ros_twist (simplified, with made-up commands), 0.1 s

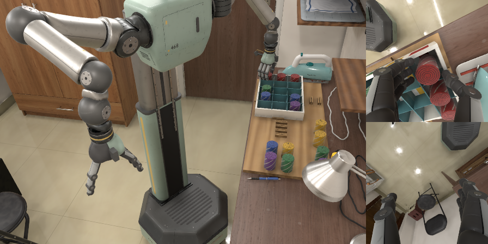R 420 -523 1188, 0 0 -100, 0 100 0, 126, tips 0 -75 145, 23 74 147, 0 74 147, -23 74 147. L 32 679 849, 0 0 -100, -10 99 0, 62, tips 0 41 145, 23 -34 147, 0 -38 146, -23 -34 147. Base. Camera 1081 -757 1880, -63 47 -61, 64 76 -7

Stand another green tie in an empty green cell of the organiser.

right_twist: {linear: {x: 0.000, y: 0.000, z: 0.000}, angular: {x: 0.00, y: 0.00, z: 0.00}}
right_gripper: {position: 0.126}
right_thumb: {thumb_x: 0.000, thumb_y: 0.000, thumb_z: 0.000}
right_index: {index_x: 0.000, index_y: 0.000, index_z: 0.000}
right_middle: {middle_x: 0.000, middle_y: 0.000, middle_z: 0.000}
right_ring: {ring_x: 0.000, ring_y: 0.000, ring_z: 0.000}
left_twist: {linear: {x: 0.004, y: -0.001, z: 0.005}, angular: {x: 0.00, y: 0.00, z: 0.00}}
left_gripper: {position: 0.060}
left_thumb: {thumb_x: 0.000, thumb_y: 0.000, thumb_z: 0.000}
left_index: {index_x: 0.000, index_y: 0.000, index_z: 0.000}
left_middle: {middle_x: 0.000, middle_y: 0.000, middle_z: 0.000}
left_ring: {ring_x: 0.000, ring_y: -0.010, ring_z: 0.000}
cmd_vel: {linear: {x: 0.000, y: 0.000}, angular: {z: 0.00}}
